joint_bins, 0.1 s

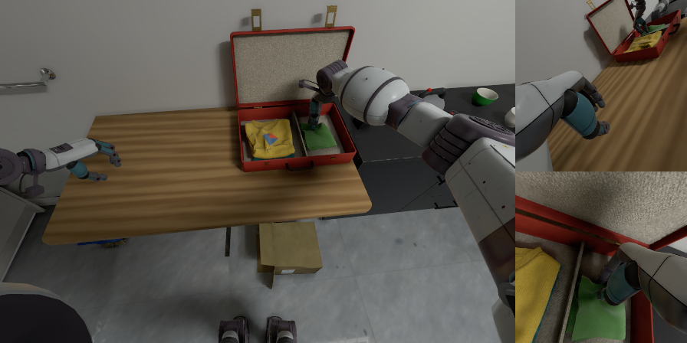R joints 72 31 -74 60 59 -69 44, 822 -240 44, -37 8 -93, 90 -21 -38, 2, tips 16 42 153, 30 62 154, 6 66 155. L joints -53 83 35 114 93 -20 -22, 506 480 153, 17 -10 -98, -86 47 -20, 35, tips 21 -30 153, 30 -85 155, 6 -86 154. Torso joints 560. Base. Head 0 56. Camera 111 0 728, 56 0 -83, 0 -100 0

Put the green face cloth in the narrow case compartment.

128 128 128 128 128 128 128 18 128 118 130 128 139 130 128 136 129 128 128 128 128 128 128 128 75 128 128 128 128 128 128 128 128 128 128 128 128 128 128 128
